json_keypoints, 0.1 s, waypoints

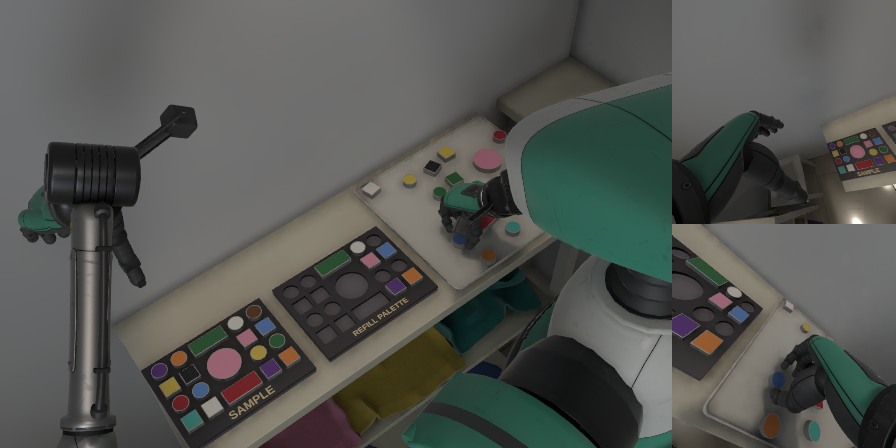R 408 -292 27, 0 0 -100, 98 -19 0, 20, tips 15 22 124, 15 72 126, 6 43 74, -10 40 66, -21 39 59. L 499 261 470, 0 0 -100, -100 0 0, 96, tips 15 12 123, 21 -106 124, 4 -106 125, -13 -107 122, -28 -104 102. Base. Camera -58 442 1096, 47 -44 -77, -74 -67 -7
{"right": {"points": [407.7, -292.2, 147.2, 388.3, -288.6, 27.2, 427.5, -296.3, 27.2], "thumb": [14.8, 22.4, 124.4], "index": [15.0, 71.5, 125.7], "middle": [6.4, 43.1, 74.2], "ring": [-9.8, 39.9, 66.2], "little": [-21.1, 38.7, 59.3]}, "left": {"points": [498.5, 261.3, 589.6, 440.8, 261.5, 469.4, 556.8, 261.5, 469.7], "thumb": [15.1, 12.0, 123.1], "index": [21.1, -105.7, 124.2], "middle": [4.0, -106.2, 125.3], "ring": [-12.5, -106.9, 121.6], "little": [-28.1, -104.4, 102.2]}, "base": [0.0, 0.0, 0.000]}

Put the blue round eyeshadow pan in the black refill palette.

{"right": {"points": [407.1, -291.6, 141.7, 390.5, -288.5, 21.6, 424.3, -295.1, 21.7], "thumb": [14.8, 26.4, 123.4], "index": [15.0, 66.5, 124.7], "ring": [-9.8, 40.0, 65.9], "little": [-20.9, 38.6, 59.2]}, "left": {"points": [498.9, 261.2, 589.3, 440.8, 261.2, 469.4, 556.8, 261.3, 469.3]}, "base": [0.2, 0.1, 0.000]}
